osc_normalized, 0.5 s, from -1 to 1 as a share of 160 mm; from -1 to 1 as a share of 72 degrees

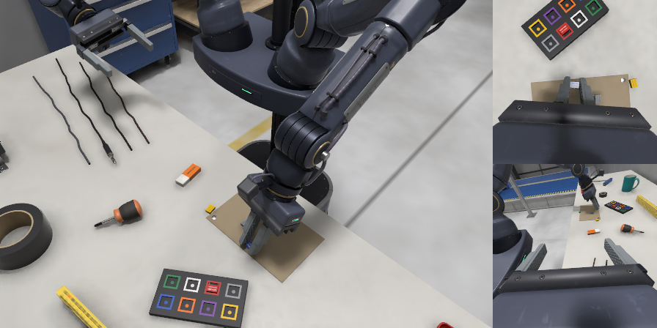R 456 -38 1036, -13 93 -36, 99 11 -6, 110. L 542 423 882, 45 -7 -89, -16 -99 0, 17. Camera 816 683 1486, -49 -48 -72, -70 72 0

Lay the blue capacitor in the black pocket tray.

[0.000, 0.000, 0.000, 0.000, 0.000, 0.000, -1.00, 0.001, -0.001, 0.140, -0.001, 0.001, -0.001, 0.76]
